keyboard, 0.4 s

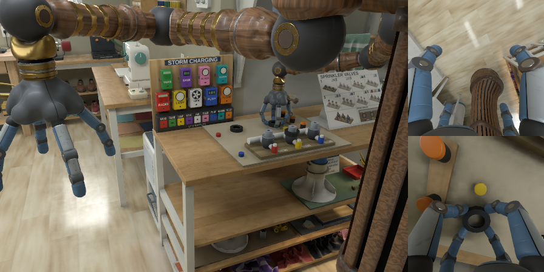R 380 610 1543, 0 100 0, -100 0 4, 61, tips 0 -39 179, 41 0 178, 0 42 178, -41 0 178. L -293 312 551, 0 100 0, -65 1 76, 195, tips 0 110 179, 110 0 179, 0 -110 179, -110 0 179. Camera 639, 0 41 91, 100 0 0

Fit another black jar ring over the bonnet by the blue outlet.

R> d10 r32 s15 q21 x16 thumb 0 2 -1 index -3 0 -2 middle 0 -3 -2 ring 3 0 -1
